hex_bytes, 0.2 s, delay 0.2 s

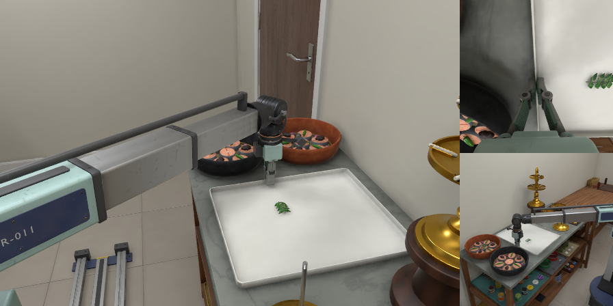R 100 625 960, 0 100 0, 21 0 -98, 3. Base. Camera 647, -2 48 88, 100 3 0

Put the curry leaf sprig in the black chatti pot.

80082C68F9007FD802FFF800800800
